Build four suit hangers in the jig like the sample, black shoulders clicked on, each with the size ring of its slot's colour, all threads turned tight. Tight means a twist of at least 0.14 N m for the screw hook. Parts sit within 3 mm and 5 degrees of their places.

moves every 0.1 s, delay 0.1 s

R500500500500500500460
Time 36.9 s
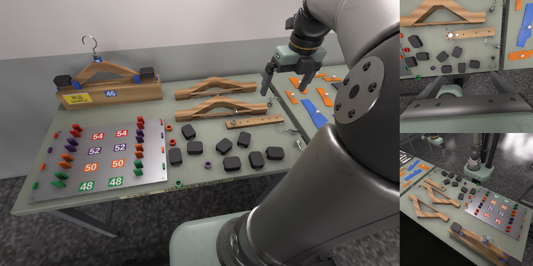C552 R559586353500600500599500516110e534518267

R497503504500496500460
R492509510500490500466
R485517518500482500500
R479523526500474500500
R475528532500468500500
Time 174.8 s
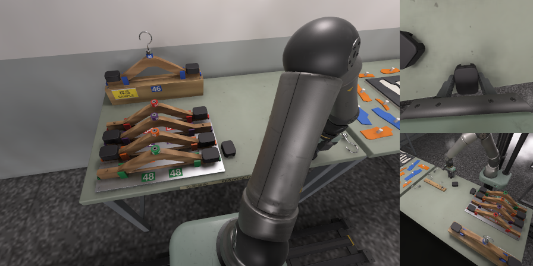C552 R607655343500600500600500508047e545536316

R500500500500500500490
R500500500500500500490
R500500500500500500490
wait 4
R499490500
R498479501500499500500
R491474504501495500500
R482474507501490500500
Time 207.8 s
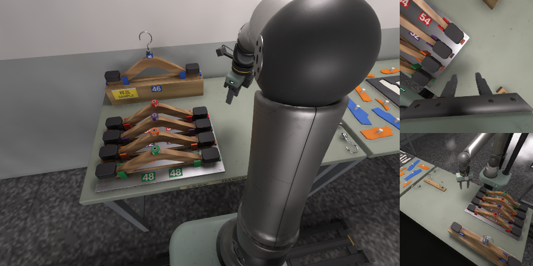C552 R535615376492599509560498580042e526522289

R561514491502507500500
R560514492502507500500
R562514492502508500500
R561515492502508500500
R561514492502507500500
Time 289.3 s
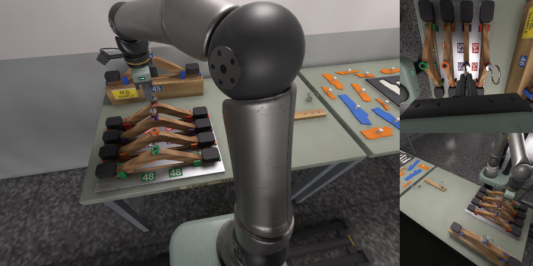C552 R456601363500600500479500598004e513526295

R500504500
hold
hold
R500502500500522500500
R500502500500545500500
R500502500500553500500
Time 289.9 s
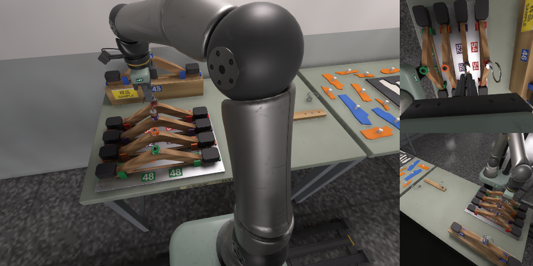C552 R456601363500600500503500600004e512526294

R500502500500554500500
R500502500500554501500
R500502500500554501500
R500502500500554500500
R500502500500554500500
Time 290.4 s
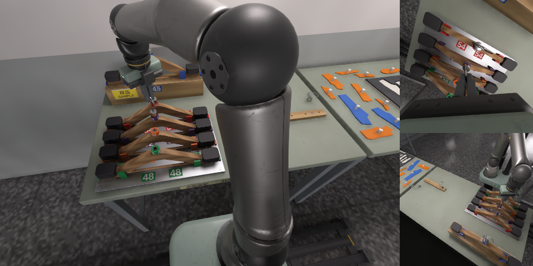C552 R456601363500600500586500550004e510526292

R500502500500554500500
R500503500500554500500
R500503500500554500500
R500503500500554500500
R500503500500554500500
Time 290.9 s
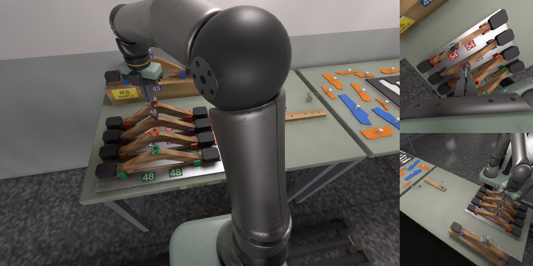C552 R456601363500600500588500453004e508526290

R500503500500554500500
R500503500499554500500e492501496
R500503500499554500500
R500503500500554500500
R500503500500554500500
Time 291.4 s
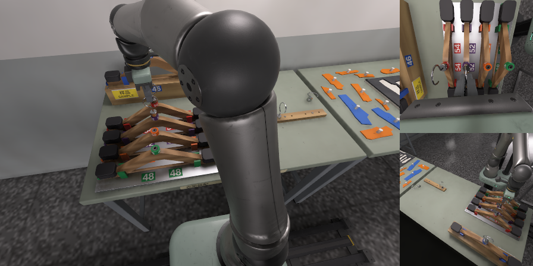C552 R456602363500600500506500400004e505526288

R500503500500554500500
R500503500500550500522
R500503500500531500500
R500502500500511500500
hold
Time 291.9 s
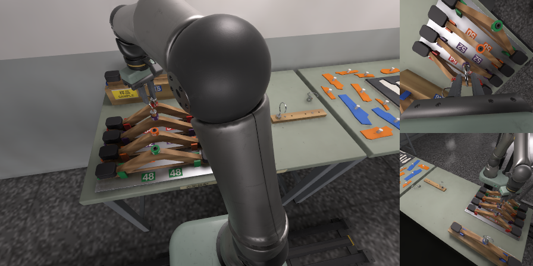C552 R456602363500600500434500425026e503526287

R500500500500496500536
R500501500500475500500
R500500500500453500500
R500499500500443500500
R500500500500441500500
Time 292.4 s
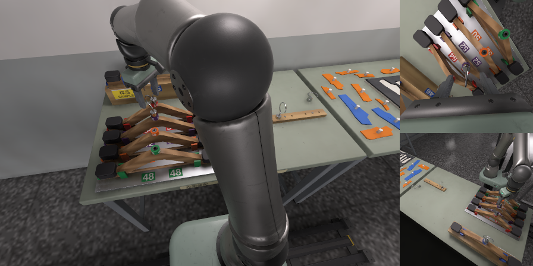C552 R456602363500600500475500403062e504526288

R500500500500441500500
R500500500500442500500
R500500500500441500500
R500500500500441500500
R500500500500442500500
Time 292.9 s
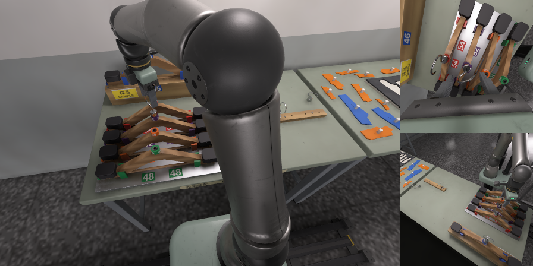C552 R456602363500600500576500435062e507526290

R500500500500441500500
R500501500500441500500
R500501500500441500500
R500500500500441500500
R500500500500442500500
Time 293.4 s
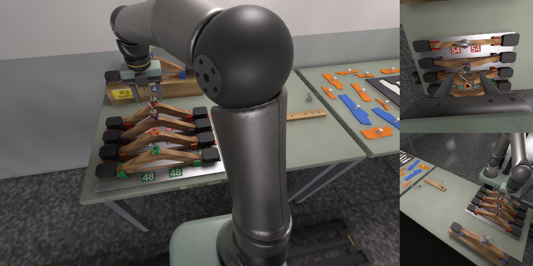C552 R456602363500600500592500540062e510526292

R500500500500441500500
R500500500500441500500
R500500500500441500500
R500500500500441500500
R500500500500442500500
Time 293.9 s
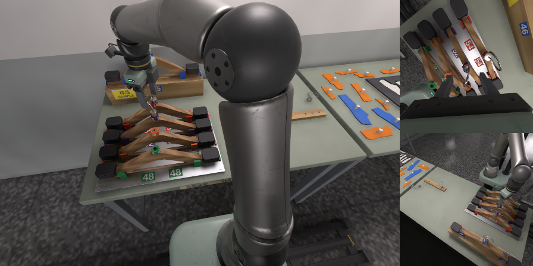C552 R456602363500600500504500600062e513526295

R500500500500442500500
R500500501500441500500
R500500500500441500500
R500500500500442500500
R500500500500441500478
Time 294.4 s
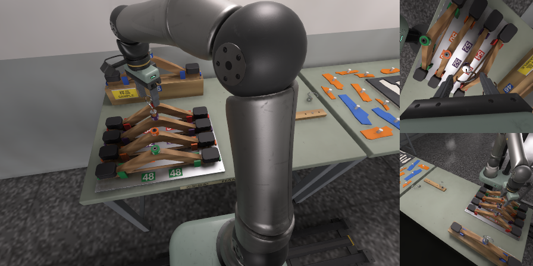C552 R456602363500600500412500548062e515527297

R500500500500441500500e504500501
R500500500500446501460
R500500500500466501460
R501500500500488500500
hold
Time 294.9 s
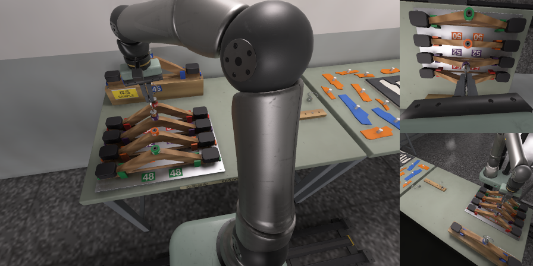C552 R456602363500600500406500465004e517527298

hold
hold
R500500500500523500500
R500501500500546500500
R500501500500554500500
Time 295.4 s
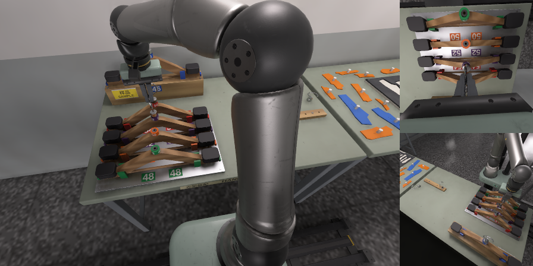C552 R456602363500600500400500498004e516527297

R500501500500555500500
R500501500500555500500
R499501500500555500500
R499501500500555500500
R499501500500555500500
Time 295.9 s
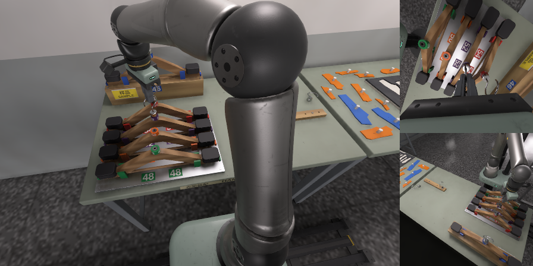C552 R456602363500600500447500585004e513526295

R499501500500555500500
R499501500500555500500
R499501500500555500500
R499501500500554500500
R500501500500554500500
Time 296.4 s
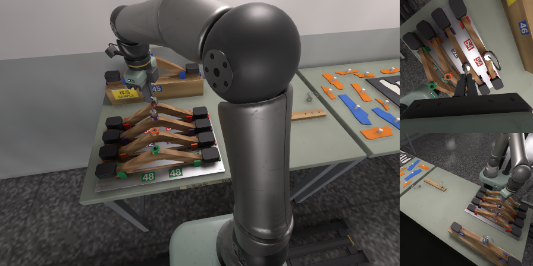C552 R456602363500600500546500589004e511526293

R500501500500555500500
R500501500500555500500
R500501501500555500500
R500501501500555500500
R500501501500555500500
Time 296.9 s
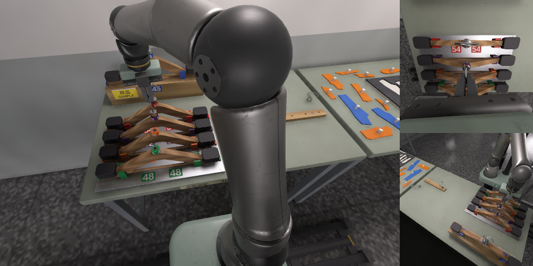C552 R456602363500600500600500505004e509526292

R501501500500555500500
R501501500500555500500
R501501500500555500500
R500501501500555500500
R500501501500555500500
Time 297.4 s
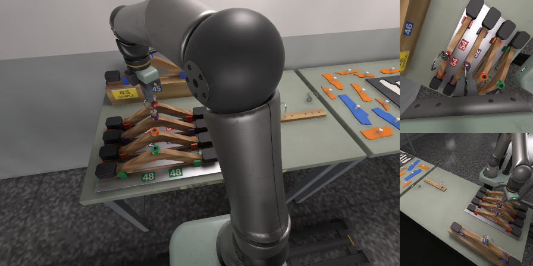C552 R456602363500600500555500416004e506526290

R501501500500554500500
R501501500500554500500
R501501500500555500500
R501501501500555500500
R501501500500551500522
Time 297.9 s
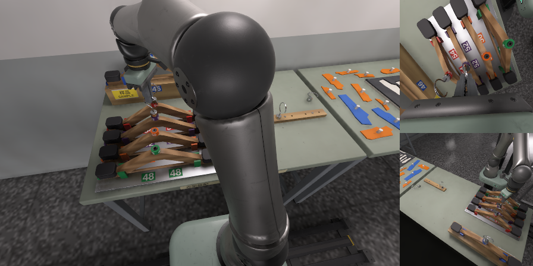C552 R456602363500600500456500410004e504526288

R501501500500532500500
hold
R500500500501502500500
R500500500500496500536
R500499500500475500500
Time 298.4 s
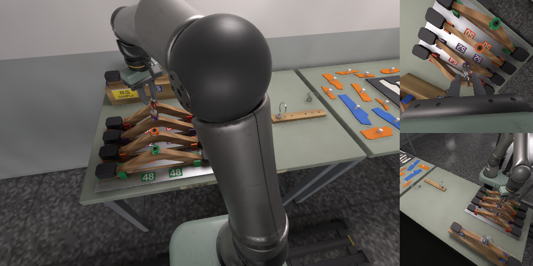C552 R456603363500600500434500425055e503526288

R500500501500453500500
R500500500500443500500
R499500500500441500500
R500500500500441500500
R500500500500441500500
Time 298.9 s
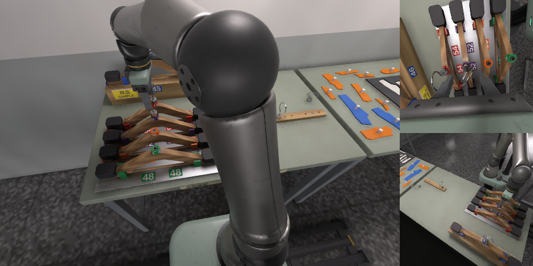C552 R456603363500600500529500404062e506526290

R500500500500442500500
R500500500500442500500
R500500500500441500500
R500500500500441500500
R500500500500441500500
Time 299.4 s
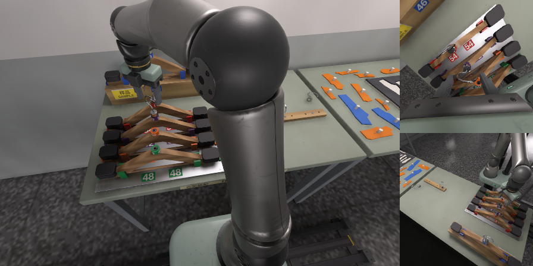C552 R456602363500600500599500483062e509526291

R500500500499441500500
R500500500500441500500
R500500500500441500500e502500501
R500500499500441500500
R499501500500442500500
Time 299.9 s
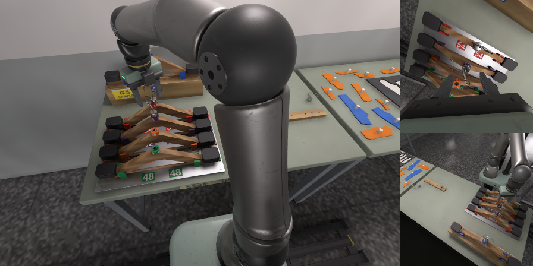C552 R456602363500600500558500582062e511526293

R500500501500442500500
R500500500500441500500
R500500500500441500500
R500500500500441500500
R500500500500441500500
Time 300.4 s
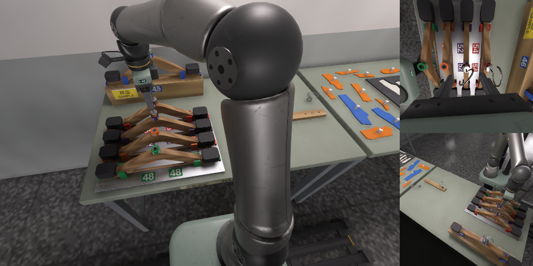C552 R456603363500600500453500588062e513526295

R500500500500441500500
R500500500500442500500
R500500500500441500478
R500500500500441500500
R501500500500445500460
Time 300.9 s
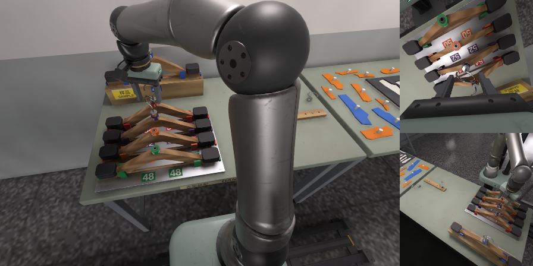C552 R456602363501600500400501496040e516527298

R500500500500466500460
R500500500500488500500
hold
hold
hold
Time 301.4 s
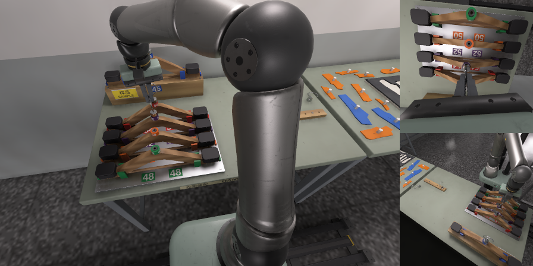C552 R456602363500600500406501466004e517527299

R500500500500525500500
R500500500500550500500
R500501500500559500500
R500501500500558500500
R500501500500559500500
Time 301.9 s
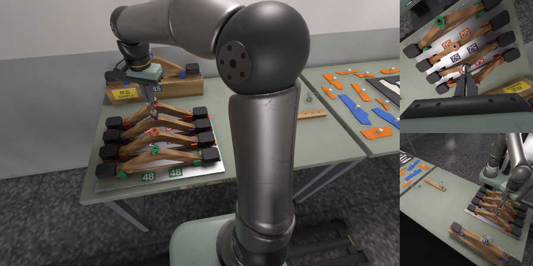C552 R456602363500600500411500545004e515526297

R500501500500559500500
R500501500500559500500
R500501500500559500500
R500501500500559500500
R499501500500559500500
